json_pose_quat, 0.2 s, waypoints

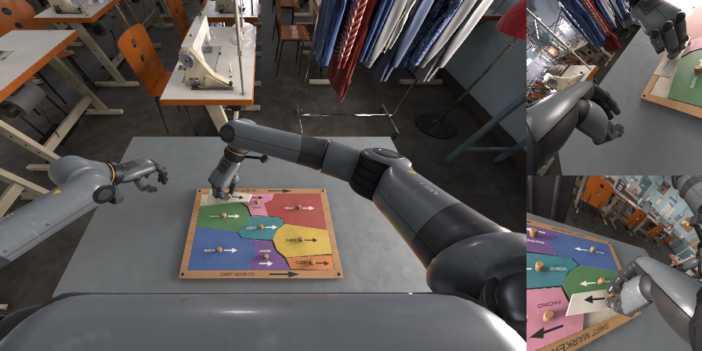R 444 118 75, -4 2 -100, -74 67 5, 4, tips 17 36 123, 24 56 124, 6 56 124, -14 42 57. L 459 344 110, 4 -2 -100, -87 49 -5, 18, tips 17 -29 123, 25 -64 124, 6 -65 124, -13 -40 66. Base. Head 0 56. Camera 122 1 663, 56 0 -83, 0 -100 0
{"right": {"position": [0.444, 0.118, 0.075], "rotation": [0.014, 0.403, -0.915, -0.019], "gripper": 0.004, "thumb": [0.017, 0.036, 0.123], "index": [0.024, 0.056, 0.124], "middle": [0.006, 0.056, 0.124], "ring": [-0.014, 0.042, 0.057]}, "left": {"position": [0.459, 0.344, 0.110], "rotation": [0.013, -0.504, 0.863, -0.019], "gripper": 0.018, "thumb": [0.017, -0.029, 0.123], "index": [0.025, -0.064, 0.124], "middle": [0.006, -0.065, 0.124], "ring": [-0.013, -0.040, 0.066]}, "base": [0.000, 0.000, 0.000], "head": [-0.001, 0.977]}

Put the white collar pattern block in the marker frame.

{"right": {"position": [0.454, 0.148, 0.066], "rotation": [0.009, 0.406, -0.913, -0.021], "gripper": 0.000, "thumb": [0.018, 0.049, 0.119], "index": [0.023, 0.048, 0.121], "middle": [0.006, 0.048, 0.120], "ring": [-0.013, 0.042, 0.057]}, "left": {"position": [0.471, 0.368, 0.113], "rotation": [0.013, -0.505, 0.863, -0.019], "gripper": 0.019, "thumb": [0.017, -0.030, 0.123], "index": [0.025, -0.063, 0.124], "middle": [0.006, -0.064, 0.124], "ring": [-0.013, -0.041, 0.066]}}
